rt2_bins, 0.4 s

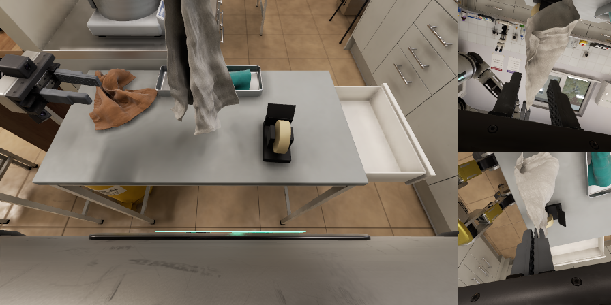R 378 42 1164, -7 -17 -98, 99 -9 -6, 2. L 375 265 993, -7 -99 -11, 100 -7 0, 35. Base. Head 0 62. Camera 104 0 1253, 47 0 -88, 0 -100 0

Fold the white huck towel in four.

0 128 128 128 128 128 128 242 124 95 117 126 128 118 184 128 128 128 128 128
